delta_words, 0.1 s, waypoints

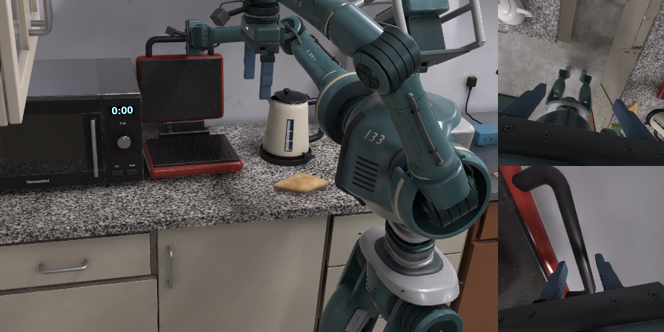R -174 547 2042, -27 30 92, -6 -95 29, 46. L 35 389 1160, 0 100 0, -24 0 97, 110. Camera 915, 2 44 90, 100 -5 0

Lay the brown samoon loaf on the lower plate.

R right 30 up 6 near 66 tipaway 0 open 7 L right 1 near 1 tipaway 0
